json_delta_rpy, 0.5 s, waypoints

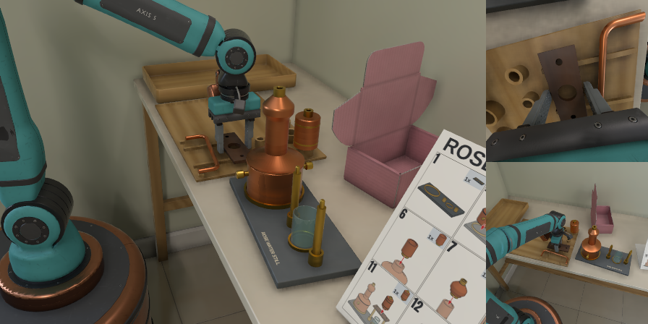R 535 -56 25, 0 0 -100, -99 -14 0, 59. Camera 324 -1004 531, 21 84 -49, 97 -23 2

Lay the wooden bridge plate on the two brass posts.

{"arm": {"position": {"x": 0.4, "y": 0.5, "z": 22.6}, "rotation": {"roll": 0.0, "pitch": 0.1, "yaw": 0.0}, "grip": 0.37}}
